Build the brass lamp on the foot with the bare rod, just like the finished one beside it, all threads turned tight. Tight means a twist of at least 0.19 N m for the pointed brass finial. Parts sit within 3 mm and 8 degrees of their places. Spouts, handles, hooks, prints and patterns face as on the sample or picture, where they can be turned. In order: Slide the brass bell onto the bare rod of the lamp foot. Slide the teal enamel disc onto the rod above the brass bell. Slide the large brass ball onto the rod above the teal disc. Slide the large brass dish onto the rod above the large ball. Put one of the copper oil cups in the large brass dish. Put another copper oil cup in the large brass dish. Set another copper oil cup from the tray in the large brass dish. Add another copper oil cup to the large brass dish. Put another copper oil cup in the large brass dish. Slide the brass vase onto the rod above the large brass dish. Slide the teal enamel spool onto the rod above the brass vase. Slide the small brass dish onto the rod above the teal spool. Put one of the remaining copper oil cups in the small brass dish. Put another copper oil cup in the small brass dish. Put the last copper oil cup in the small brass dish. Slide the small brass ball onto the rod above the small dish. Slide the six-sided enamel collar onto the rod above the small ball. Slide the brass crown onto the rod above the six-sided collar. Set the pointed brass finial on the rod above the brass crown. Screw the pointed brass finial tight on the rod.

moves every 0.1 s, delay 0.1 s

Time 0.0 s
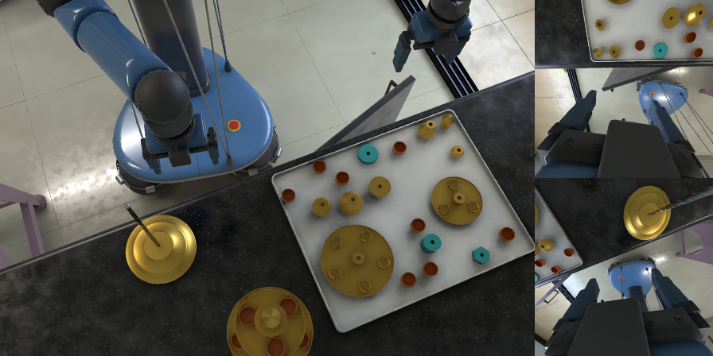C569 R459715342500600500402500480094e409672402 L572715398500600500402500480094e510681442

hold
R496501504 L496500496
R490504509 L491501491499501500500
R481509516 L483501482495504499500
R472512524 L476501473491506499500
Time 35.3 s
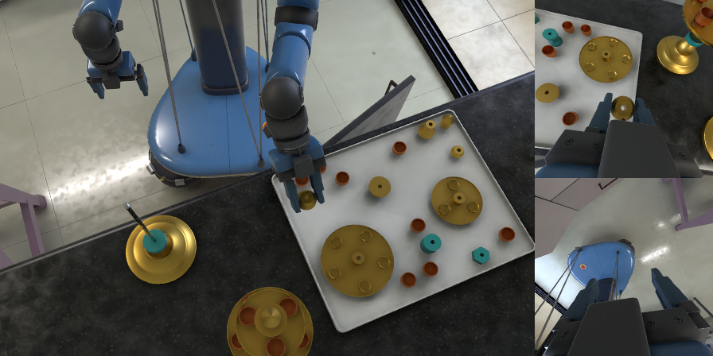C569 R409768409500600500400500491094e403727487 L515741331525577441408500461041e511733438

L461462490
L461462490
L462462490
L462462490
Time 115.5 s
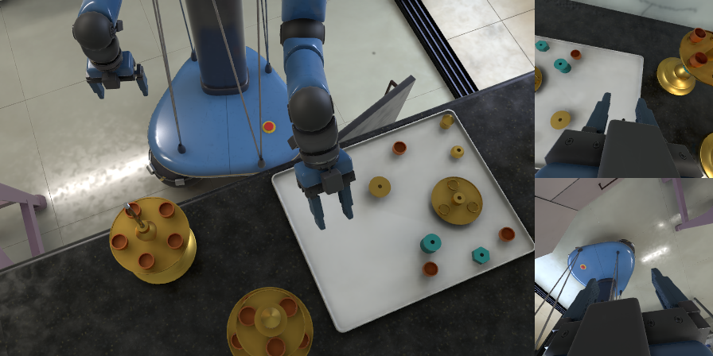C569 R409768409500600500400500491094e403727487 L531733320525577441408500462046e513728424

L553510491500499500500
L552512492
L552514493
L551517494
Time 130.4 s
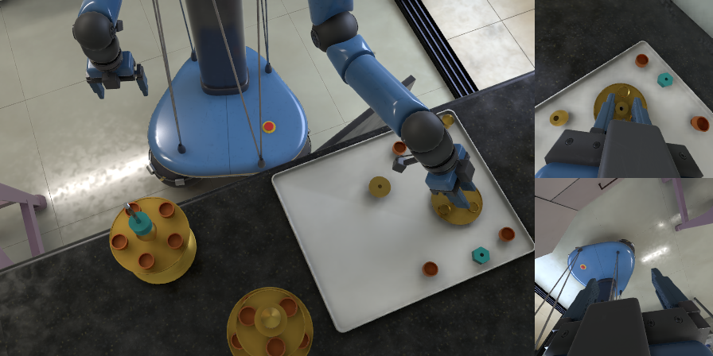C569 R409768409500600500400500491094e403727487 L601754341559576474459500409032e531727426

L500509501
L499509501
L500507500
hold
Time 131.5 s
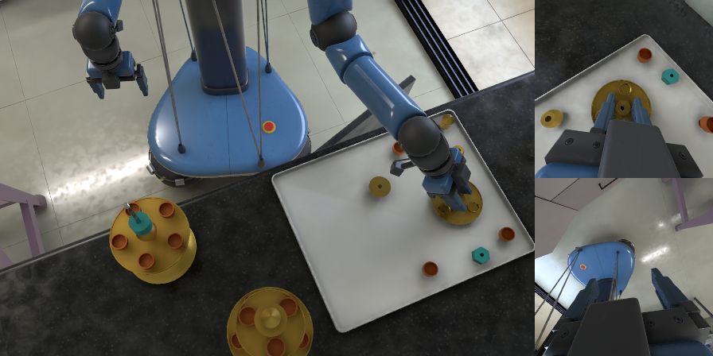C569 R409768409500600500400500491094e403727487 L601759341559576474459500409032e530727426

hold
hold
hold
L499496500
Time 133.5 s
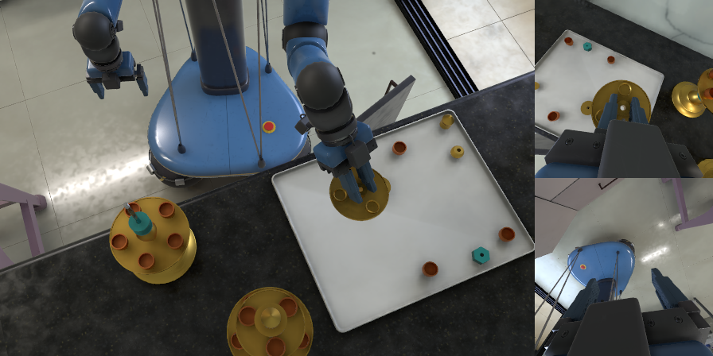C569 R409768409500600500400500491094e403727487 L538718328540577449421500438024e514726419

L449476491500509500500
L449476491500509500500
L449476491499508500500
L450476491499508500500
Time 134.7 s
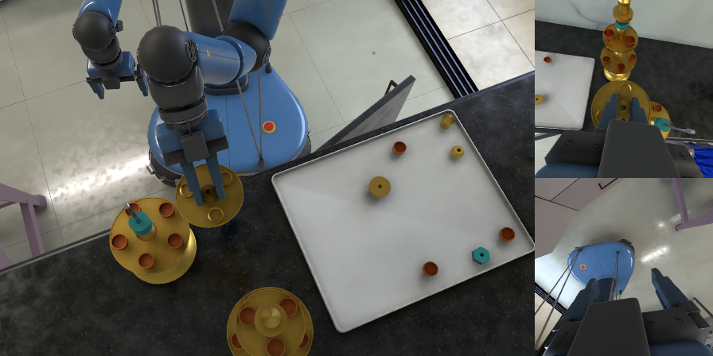C569 R409768409500600500400500491094e403727487 L471689315521577439405500468024e484706399

L449481493499505500500
L452485493499504500500
L458491494500504500500
L468496496
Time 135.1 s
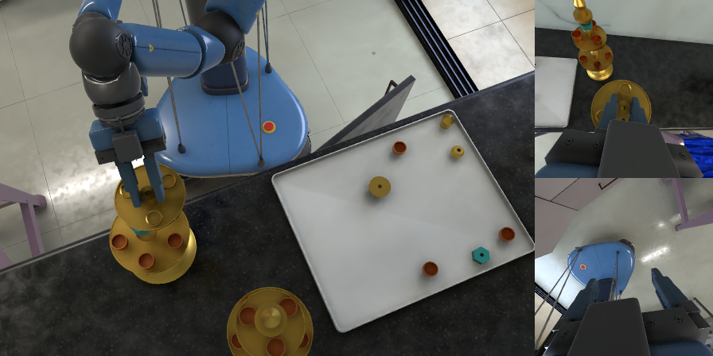C569 R409768409500600500400500491094e403727487 L450682311517576438403501475024e472695396

L479501497
L489502498
L496500500
hold
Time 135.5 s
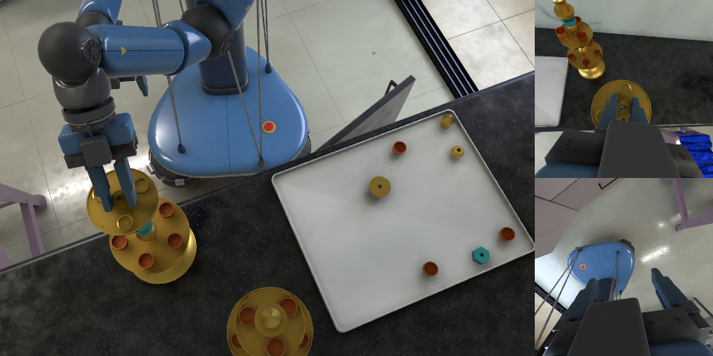C569 R409768409500600500400500491094e403727487 L442683310516577438403501476024e467690396

hold
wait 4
L500499502
L500500502499500501500
L500502502
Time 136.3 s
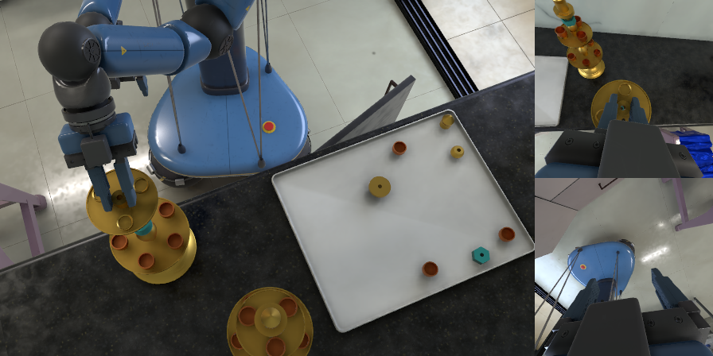C569 R409768409500600500400500491094e403727487 L442683310516577438403500476024e467690396

L501502501
L500503500
L500504500
L500508501
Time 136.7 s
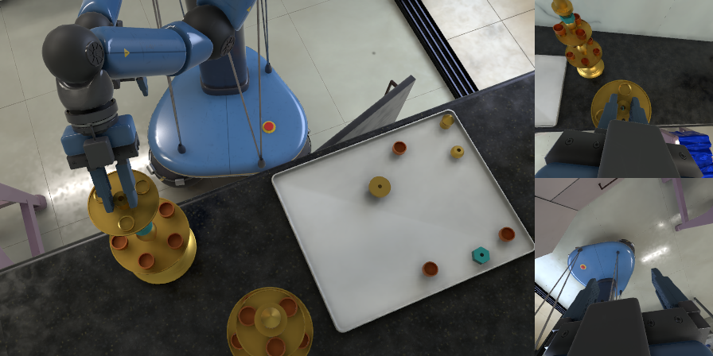C569 R409768409500600500400500491094e403727487 L442685310515576437403499476024e468692396

L500513501
L500522501
L500529501
L500534501
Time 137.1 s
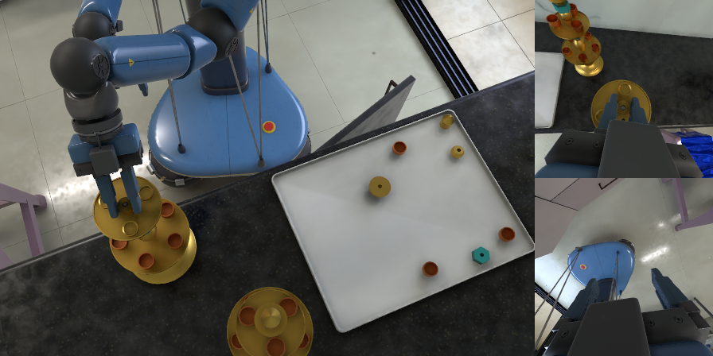C569 R409768409500600500400500491094e403727487 L442693310515576437403500476024e469696398

L500533501
L500526501
L500516501
L500507501
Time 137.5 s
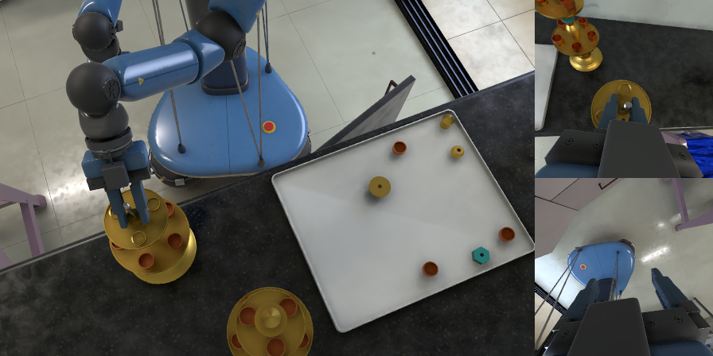C569 R409768409500600500400500491094e403727487 L442706310515576437403500476024e472703403

L500502501
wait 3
L500500501500500500516
hold
hold
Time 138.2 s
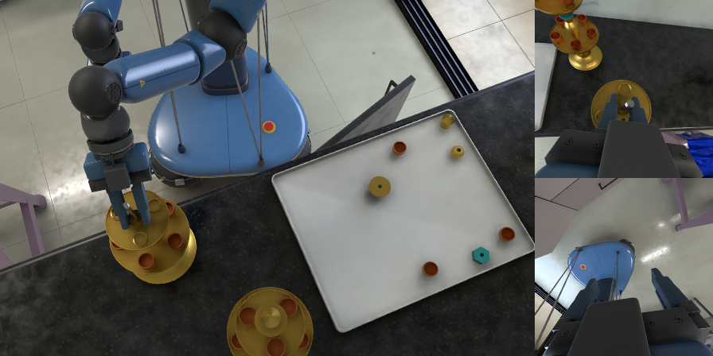C569 R409768409500600500400500491094e403727487 L442708310515576437403500476024e473704403

hold
hold
hold
L500497503
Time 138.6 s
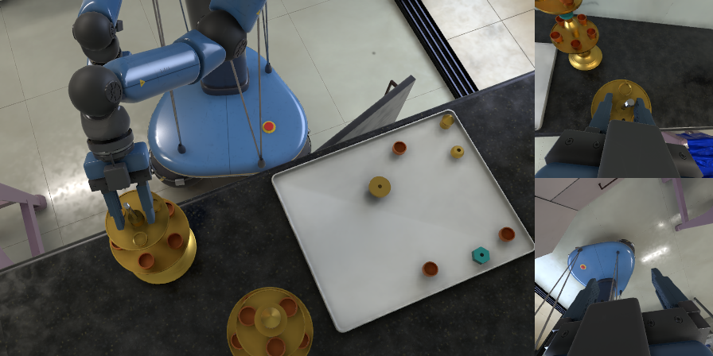C569 R409768409500600500400500491094e403727487 L442708310515576437403500476040e473704403

L499490508
L500485517
L503482528
L513488533500499500500
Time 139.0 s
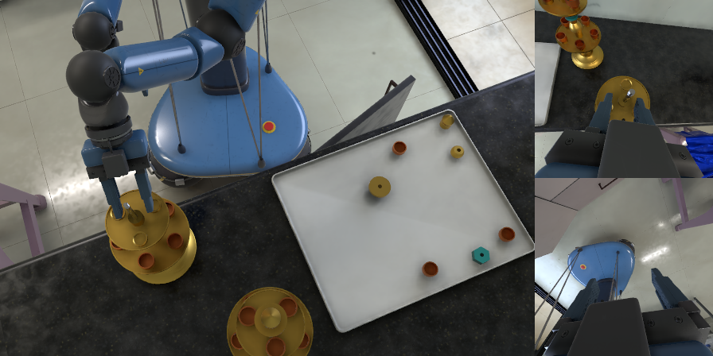C569 R409768409500600500400500491094e403727487 L442703316515576437403499476040e472704404

L526500533500498500500
L539513526501497499500
L547519516501496499500
L551521508500496500500
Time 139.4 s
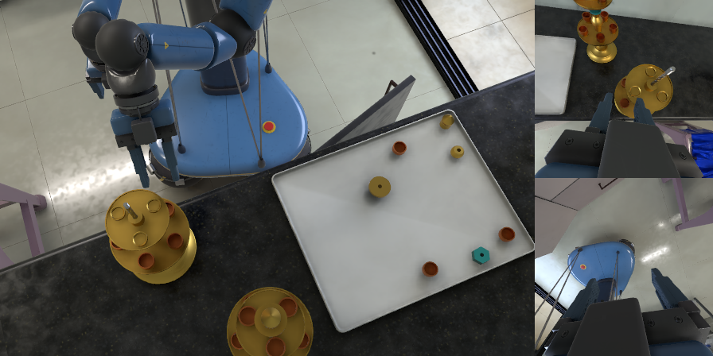C569 R409768410500600500400500491094e403727487 L454705329517576438404500474040e477713412

L553521502500497500500
L553520498501497500500
L552518495501497500500
L552517492
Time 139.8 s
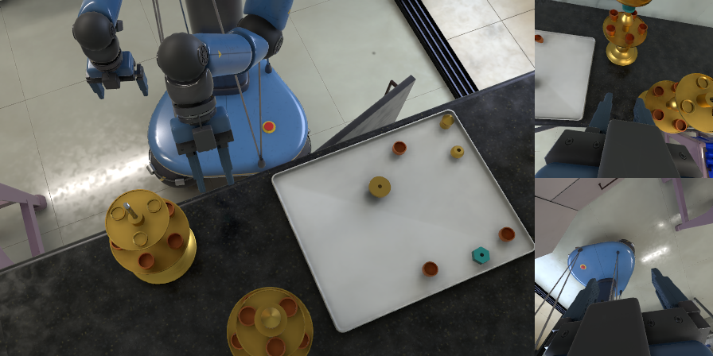C569 R409768409500600500400500491094e403727487 L477714329519577439405499469040e490722417

L552516489500498499500
L552515488500497499500
L552514487
L551514486500498500500
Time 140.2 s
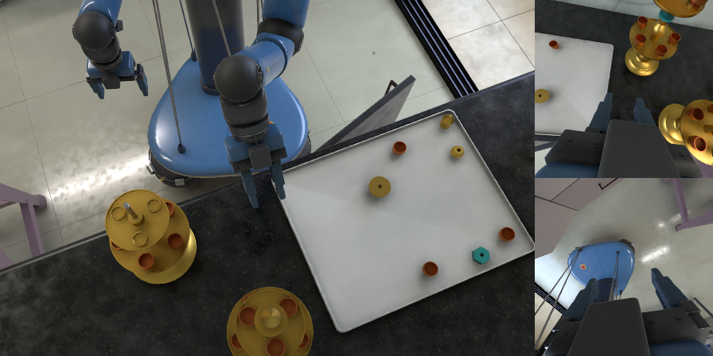C569 R409768409500600500400500491094e403727487 L500721325522577440406500466040e502726420

L551514485
L550514485500498500500
L550513484
L550513483499499500500
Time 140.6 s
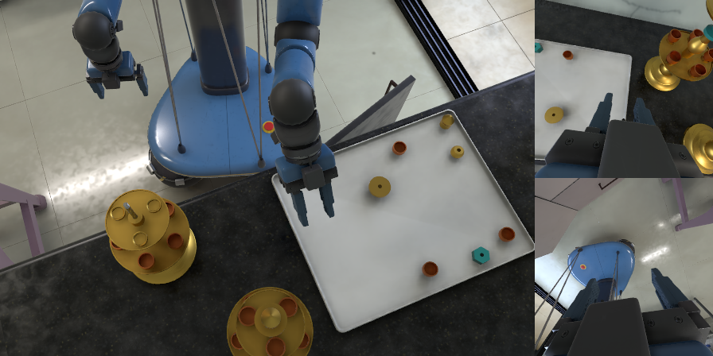C569 R409768409500600500400500491094e403727487 L522727319523577441407500464040e510726420

L550514483499499500500
L550514483
L550514483500499499500
L549516483500498499500
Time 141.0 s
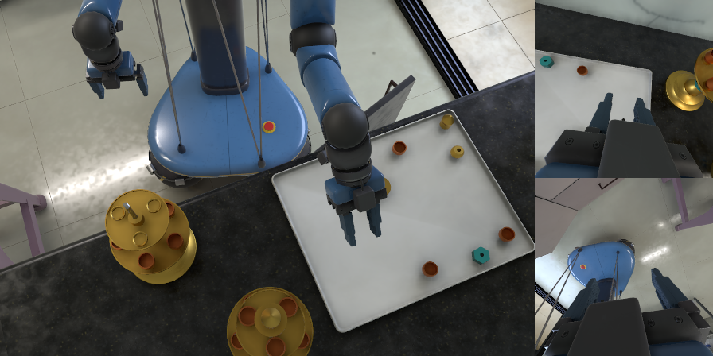C569 R409768409500600500400500491094e403727487 L545733311524577440407500463040e519725418

L548518483
L547520484500499500500
L547522485
L543523488
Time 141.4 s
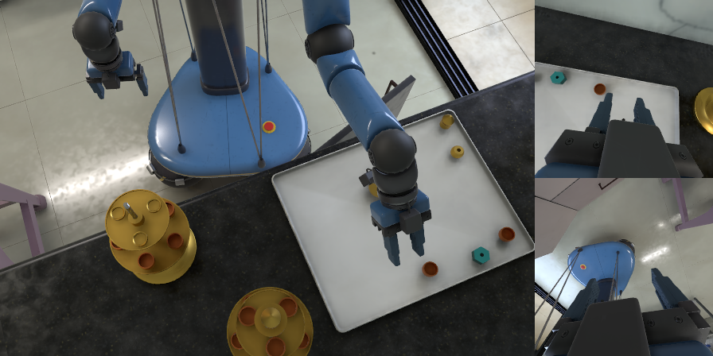C569 R409768409500600500400500491094e403727487 L566742305525577441408500461040e527721413

L535523491
L524520494
L514515497
L507509499500499500500
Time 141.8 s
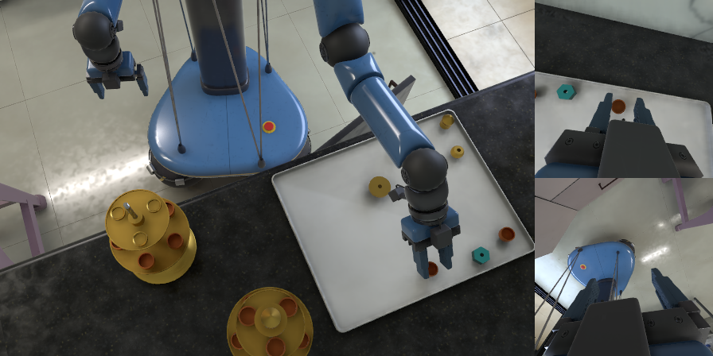C569 R409768409500600500400500491094e403727487 L580752301525577441408500461040e534717409

hold
L500500500
hold
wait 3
L499500500
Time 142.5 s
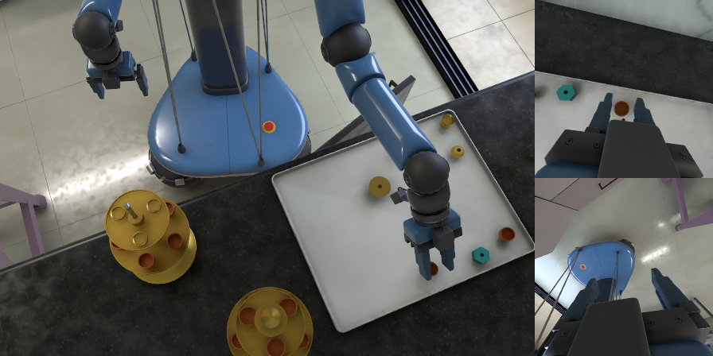C569 R409768409500600500400500491094e403727487 L581753301526577441408500460040e535717409

hold
hold
hold
L500504500
L500508500
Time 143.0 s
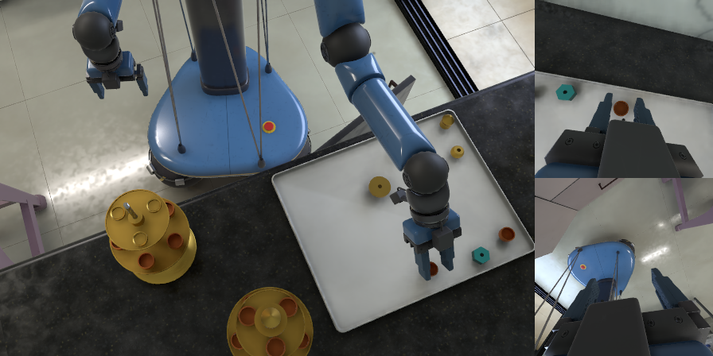C569 R409768409500600500400500491094e403727487 L581753301526577441408500460040e535717409

L500512500
L500513500
L500509501
L500504501
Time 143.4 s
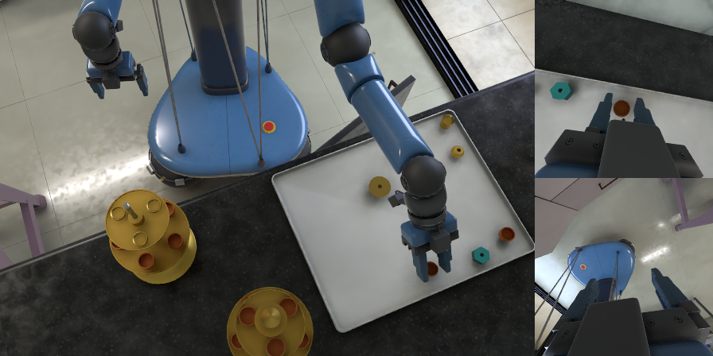C569 R409768409500600500400500491094e403727487 L581758301526577441408500460040e535717409

hold
hold
L500500500
hold
L500500500500500500483
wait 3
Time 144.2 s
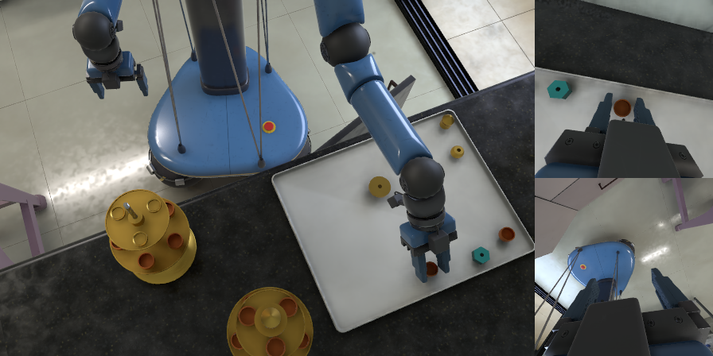C569 R409768409500600500400500491094e403727487 L581759301526577441408500460040e535717409

hold
hold
L500498500
L499491500
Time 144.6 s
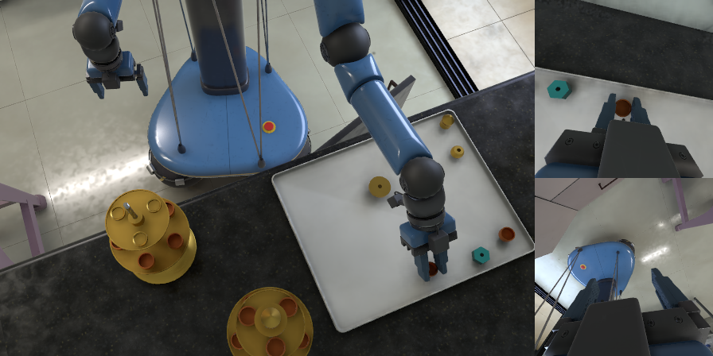C569 R409768409500600500400500491094e403727487 L581759301526577441408500460029e535717409

L497482500
L488474501
L476468501
L464468501
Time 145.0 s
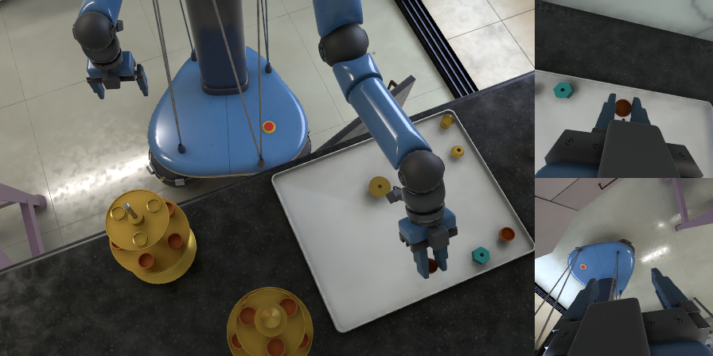C569 R409768409500600500400500491094e403727487 L578751302526577441408500460029e534718409

L456470501
L452473501
L451475500
L451476500
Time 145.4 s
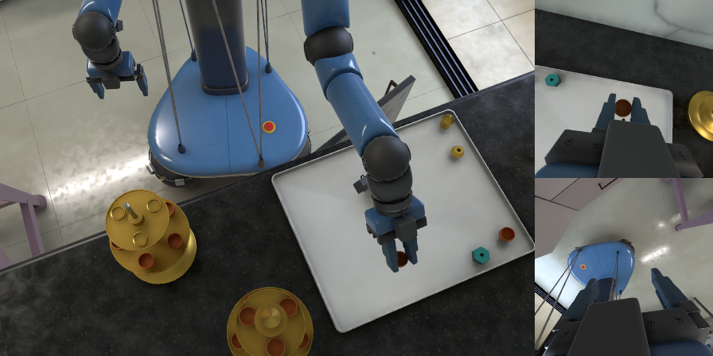C569 R409768409500600500400500491094e403727487 L558738302526577441408500460029e526719410

L450475500
L450475500
L450475500
L451476500
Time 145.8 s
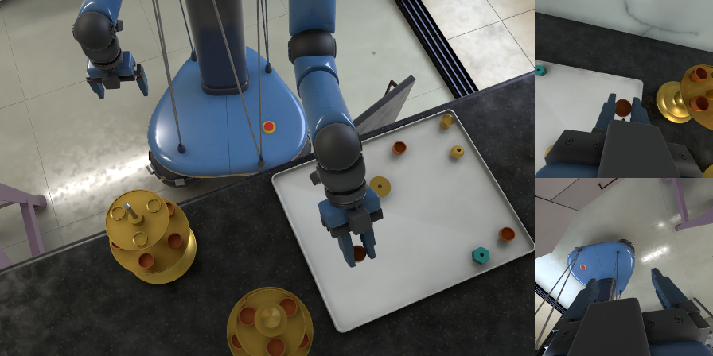C569 R409768409500600500400500491094e403727487 L536727301526577441408500460029e518719407

L451475500
L451475500
L451475500
L451476500
